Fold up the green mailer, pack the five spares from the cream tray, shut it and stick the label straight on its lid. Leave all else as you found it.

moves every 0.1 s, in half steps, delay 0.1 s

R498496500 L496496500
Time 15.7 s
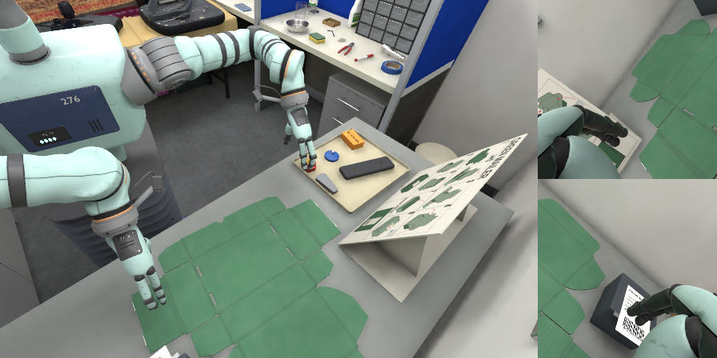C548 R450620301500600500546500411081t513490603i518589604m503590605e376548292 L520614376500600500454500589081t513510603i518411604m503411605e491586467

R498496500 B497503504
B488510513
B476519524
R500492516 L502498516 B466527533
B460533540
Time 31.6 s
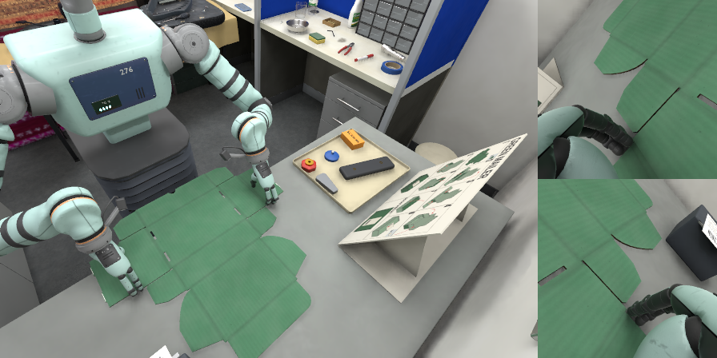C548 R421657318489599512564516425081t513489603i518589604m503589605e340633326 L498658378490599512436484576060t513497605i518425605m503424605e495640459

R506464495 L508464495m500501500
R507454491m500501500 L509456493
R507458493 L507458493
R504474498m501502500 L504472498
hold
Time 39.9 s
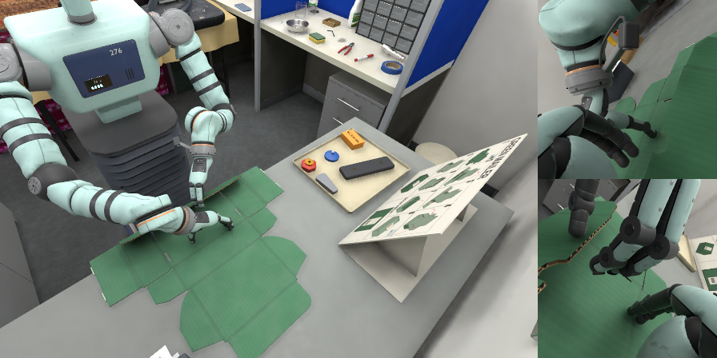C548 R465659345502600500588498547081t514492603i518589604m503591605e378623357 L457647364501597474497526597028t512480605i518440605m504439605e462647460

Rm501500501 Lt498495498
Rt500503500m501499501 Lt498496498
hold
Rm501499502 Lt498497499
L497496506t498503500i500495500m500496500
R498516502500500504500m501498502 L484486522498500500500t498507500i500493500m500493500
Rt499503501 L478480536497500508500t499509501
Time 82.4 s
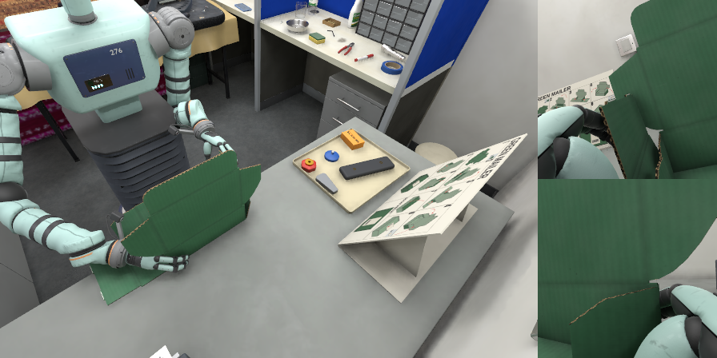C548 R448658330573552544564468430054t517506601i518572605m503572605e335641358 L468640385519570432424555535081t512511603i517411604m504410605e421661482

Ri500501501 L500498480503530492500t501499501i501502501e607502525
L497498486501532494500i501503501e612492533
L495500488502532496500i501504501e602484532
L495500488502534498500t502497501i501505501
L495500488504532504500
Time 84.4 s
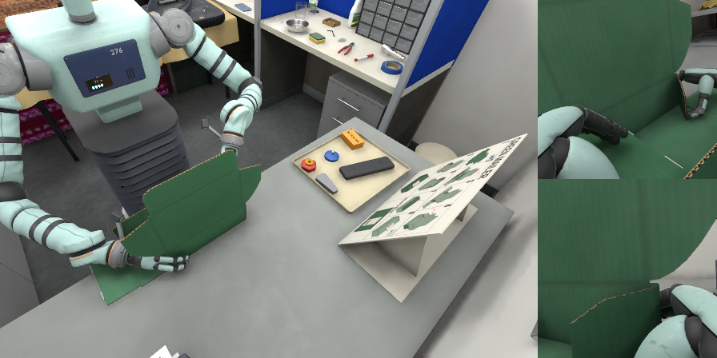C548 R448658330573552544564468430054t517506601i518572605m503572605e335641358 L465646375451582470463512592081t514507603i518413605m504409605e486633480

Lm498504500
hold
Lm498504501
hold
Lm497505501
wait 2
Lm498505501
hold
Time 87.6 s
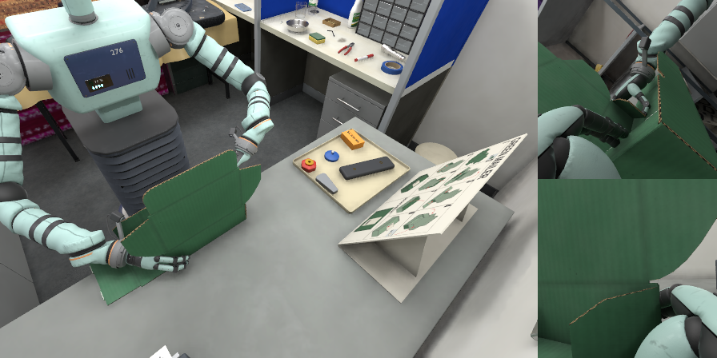C548 R448658330573552544564468430054t517506601i518573605m503572605e335641358 L472650377481592467548538579081t513510603i518412605m503411605e489629479

hold
L500502498502502500500t500496501i500504501
L502502496504506498500t500490501i500503501
L501502492503510494500t500488501i499500500
L503502492505512493500t500487500i500498499
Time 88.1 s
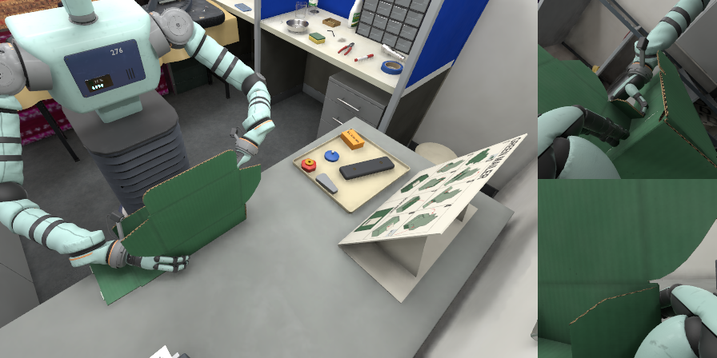C548 R448658330573552544564468430054t517506601i518573605m503572605e335641358 L472650376481593469552536578077t513502605i518414605m503410605e490628477

Ri501499501 L503502492505512493500t500489500
L503502490505512493500t500488500
L503502490505512493500t500486500
Ri500498500 L503502492505512491500t500495500i499500500m500501500
L501502492507512491500t500494499i499504501m500503500
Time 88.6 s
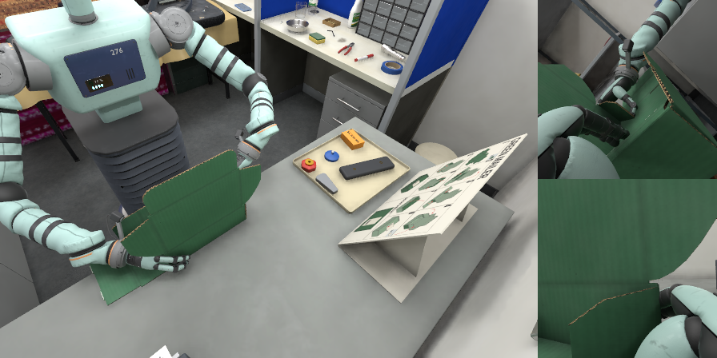C548 R448658330573552544564468430055t517505601i518573606m503572605e335641358 L474650374483595475563529572059t513484605i518414605m503410605e491625471

L501504492507510493500
L503504490505512493500t500494499i500506501m500505500
L503504490505512491500
L503502492505512491500
Ri500500499 L503502492505512491500t500498500
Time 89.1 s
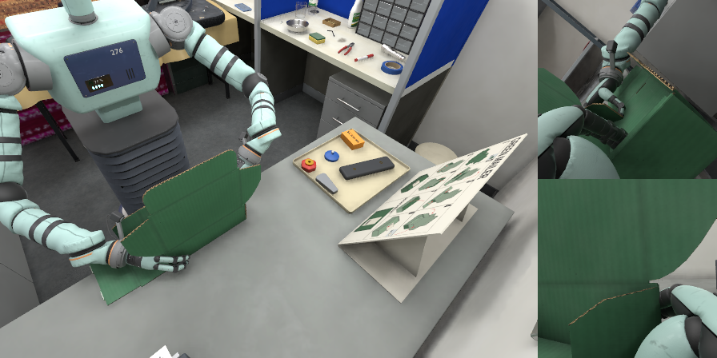C548 R448658330573552544564468430054t517505601i518572606m503572605e335641358 L474651373487597482573522565048t513478604i518421607m503416605e491622465

L503504492505510491500i499500499m500501500
L501504494507504489500i499500499
L501506494507500487500i499500499
L500508496507500487500i500500499
L500508496507500485500i500500499
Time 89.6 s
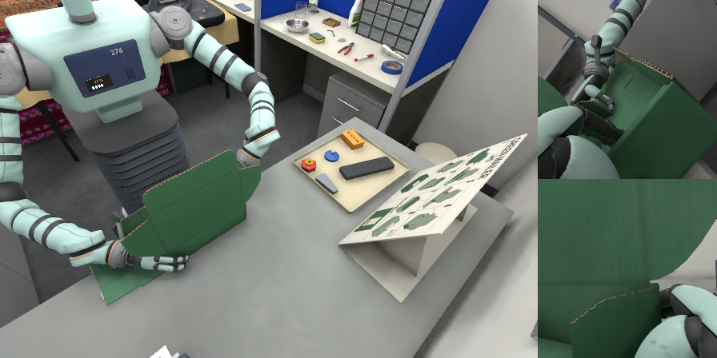C548 R448658330573552544564468430054t517506601i518572605m503572605e335641358 L475653372496599488577511562045t513477604i517423607m503417605e491619461

Ri500500501 L498510496507500485500i500499499
Ri500501501 L498510496509498487500i500499499
L498512496511498489500i500498499
L496512496509498489500i500498499
L496510496509498487500i500498499
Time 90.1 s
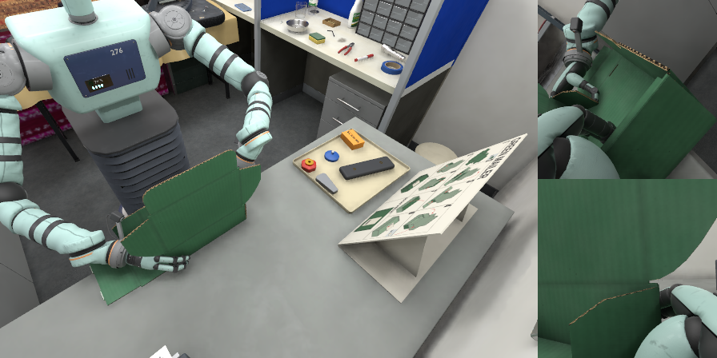C548 R448658330573552544564468430055t517505601i518574606m503572605e335641358 L475656371508600495577497563045t513477604i517423608m503417605e491617458

Ri500499500 L496508496509498487500i500498499
L496508496509500491500i500498499
Ri500498500 L496504496507500493500t500499500i500499499m500501500
Lt500497499i500500499
Lt500496499i501500499m500502500
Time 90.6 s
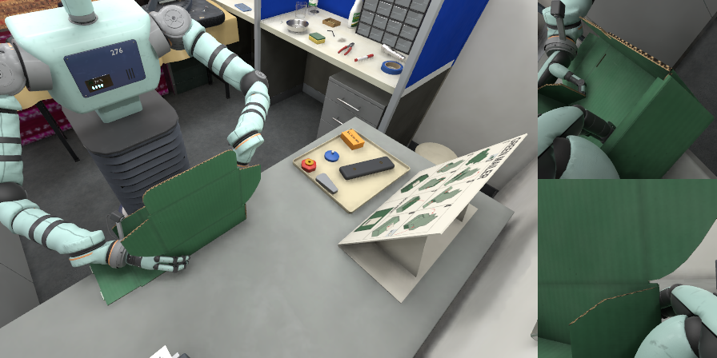C548 R448658330573552544564468430054t517505601i517573606m503572605e335641358 L474657371516599502576487564044t513477604i517424608m503418605e491615455

L500502498t501494499i501501499
Ri501499499 Li501502499m500502500
L500502498500500500500t501493498i500503499m500502500
L502500498496500504500t500491498i500504499m500502500
L506500497495502507500i500506499m500502500
L506500499495502507500t500489497i500508499m500503500
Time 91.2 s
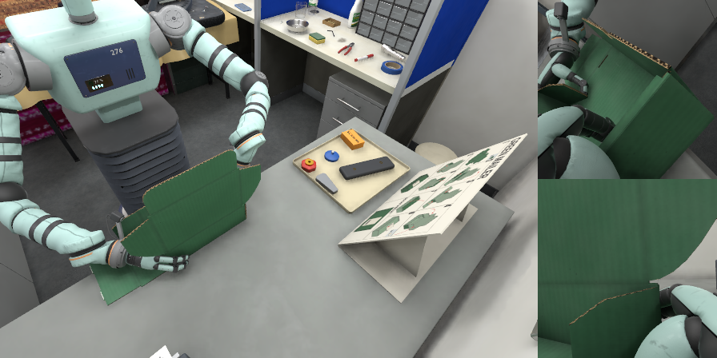C548 R448658330573552544564468430054t517506601i518572605m503572605e335641358 L475657371513599499577491563041t514475603i518423606m503420605e491616456

Ri500501501 L504498502493500509500t500489497i499510500m500504500
L504496502493500509500t500488497i499512500m500504500
L504498502493502509500t500488497i499512500m500504500
L502498500493502509500t500487496i500510499m500505500
L502498500493500509500t500486495i500509499m500505500
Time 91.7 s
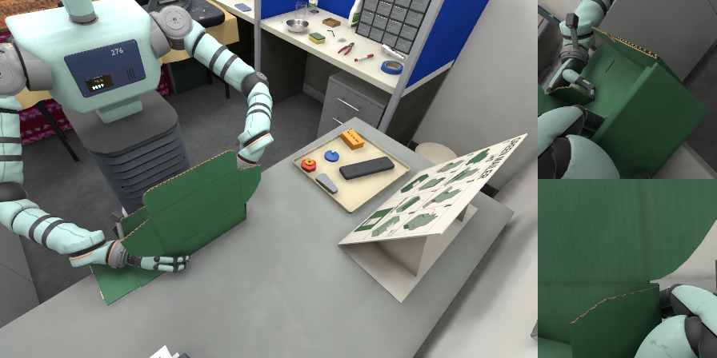C548 R448658330573552544564468430055t517505601i518573605m503572605e334641358 L476657372505600492578501563028t514469603i517432606m503426605e491618459

Ri500499500 L502498502493500509500t500484494i500510498m500506499
L502498502495502507500t501483494i500512498m500505499
L500498500496500504500t501483493i500514497m500505499
Ri500499500 L500498500498500504500t501482492i500517497m500505499
Lt501481492i500518497m500506499
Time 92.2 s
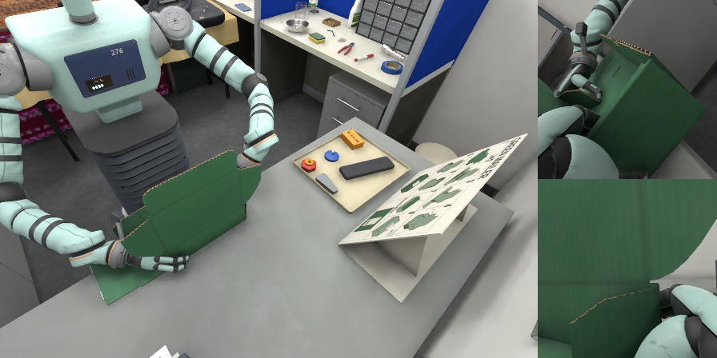C548 R448658330573552544564468430055t517505601i518573605m503572605e334641358 L477657372499599488578508562022t514466602i517432606m503431605e491620462

L500498500498500502500t501480491i500518497m500507499
Ri500499500 L500498500t501479490i500519496
L500498498498502502500t502478489i500519495m500507498
L500496498498502502500t502478488i500518495m500507498
L498496498498500502500t502477488i499517496
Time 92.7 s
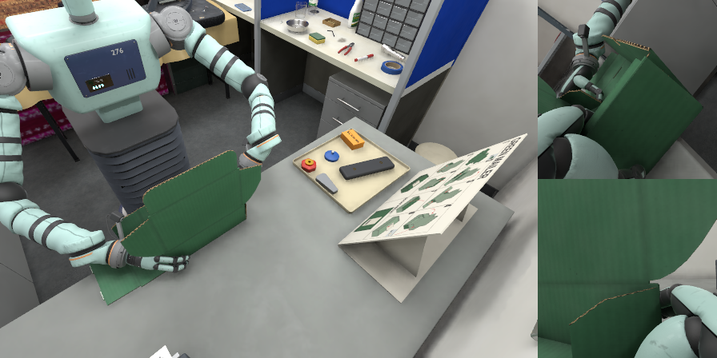C548 R448658330573552544564468430054t516505601i518572605m503572605e334641358 L478658373498599486578510562008t514460601i518442604m503439603e491621462

L496496498498500502500t502477488m500505500
L496496498498500502500t502476487i499513497m500503500
L496496496t503475485i500515495m500504499
Lt503473484i500517495m501506499
hold
Lm500505498
Lt502483491i500510497m500503499
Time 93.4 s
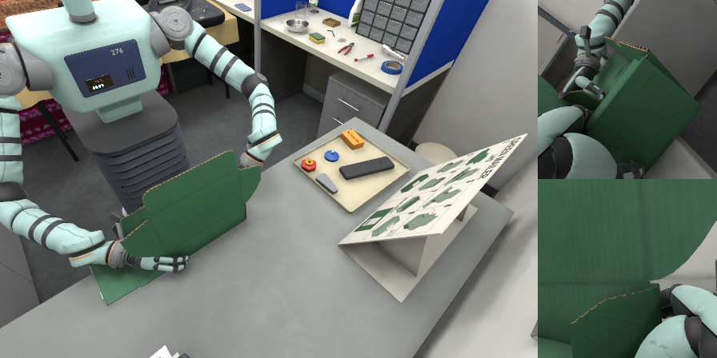C548 R448658330573552544564468430054t516505601i518572605m503572605e334641358 L478657373497599486577511562004t514459603i517443605m504442604e491621463

Lt500497498i500502499m500500499
Lt500501500i500499500m500499500
Lt500501499i500498500m500498500
Lt500500499
hold
L500498498498500498500i500501500m500501500
L500496496489500489500t500498499i500502500m500503500
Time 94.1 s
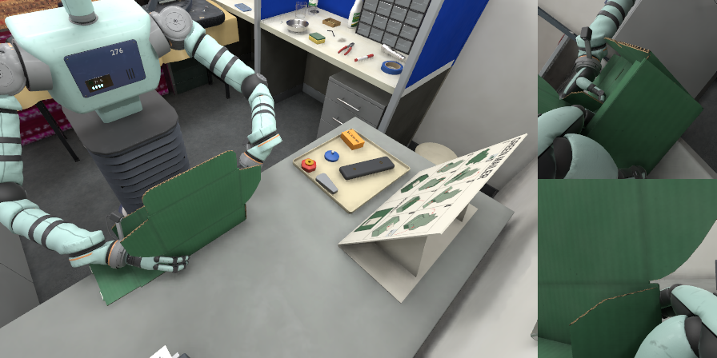C548 R448658330573552544564468430054t516506601i518572605m503572605e334641358 L478657373497599485578512562010t514463603i517441605m504440604e491621463

L497494492480500480500t500497499i500503500m500504500
L497492490471498473500m500504500
L499490488467498469500t499496499i500502500m500504500
L499490486465500467500i500502500
L497490486465500467500t498493498i500503500
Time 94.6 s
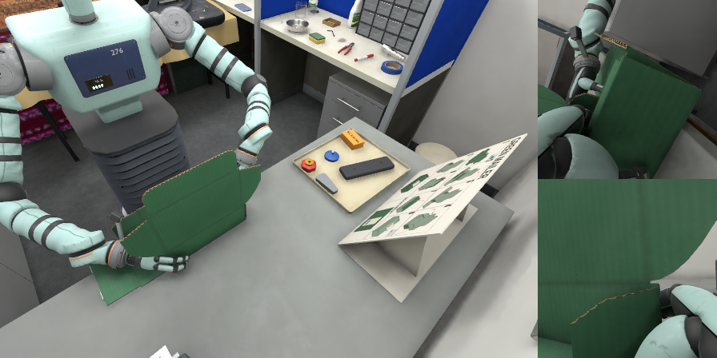C548 R448658330573552544564468430054t516506601i518572605m503572605e334641358 L479656370519591462579509560008t515465604i517444605m504445604e489627471

L497490488469498471500t498492497
L497496488478498478500t497490496
L495506492487500489500t497489496
L495514494t496487495m500501500
L497520494498500498500t497486494m500502499
